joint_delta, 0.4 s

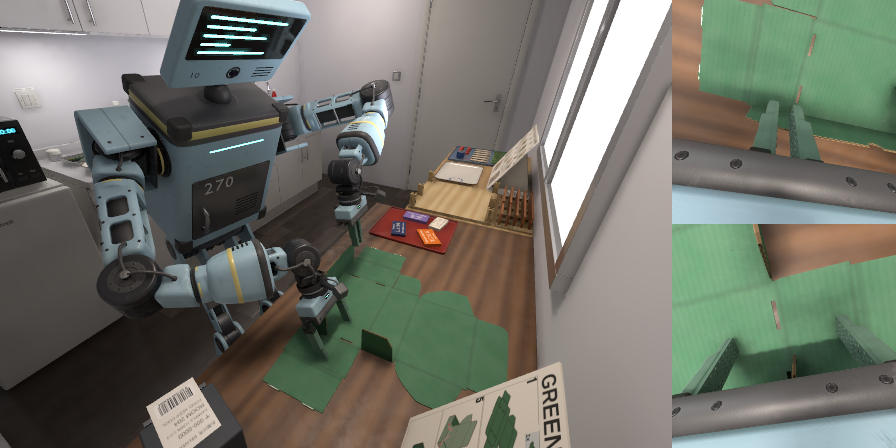R joints 82 25 -74 93 43 -78 53, 571 -91 18, 39 8 -92, 20 -98 0, 109. L joints 135 31 -125 118 83 -63 98, 458 149 112, 20 5 -98, 21 -98 -1, 14. Torso joints 432. Base. Camera 879 -470 586, -55 68 -49, 78 63 0

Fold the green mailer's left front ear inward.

R493492491487483505502501 L476537480627398484620486 T499 B500500500
